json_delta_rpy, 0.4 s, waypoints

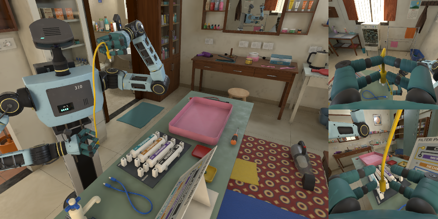R 347 17 248, 21 98 -3, 97 -21 -13, 25, tips 19 -20 110, 19 20 109, -19 20 109, -19 -20 109. L 363 98 616, 46 -86 -20, -88 -47 0, 0, tips 19 7 109, 19 -8 108, -19 -12 108, -19 12 108. Base. Camera 1044 -182 764, -68 55 -49, 64 77 -1

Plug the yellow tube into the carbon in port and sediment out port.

{"right": {"position": {"x": 0.1, "y": 2.0, "z": 0.0}, "rotation": {"roll": 0.5, "pitch": 0.3, "yaw": 0.0}, "grip": 0.15, "thumb": {"thumb_x": 0.0, "thumb_y": 6.0, "thumb_z": 0.0}, "index": {"index_x": 0.0, "index_y": -5.0, "index_z": 0.0}, "middle": {"middle_x": 0.0, "middle_y": -5.0, "middle_z": 0.0}, "ring": {"ring_x": 0.0, "ring_y": 5.0, "ring_z": 0.0}}, "left": {"position": {"x": -0.2, "y": -0.2, "z": 0.1}, "thumb": {"thumb_x": 0.0, "thumb_y": -5.2, "thumb_z": -4.5}, "index": {"index_x": 0.0, "index_y": 6.8, "index_z": -5.3}, "middle": {"middle_x": 0.0, "middle_y": 8.7, "middle_z": -5.4}, "ring": {"ring_x": 0.0, "ring_y": -9.0, "ring_z": -5.0}}, "base": {"forward": -0.1, "left": 0.0, "turn_left": 0.0}}
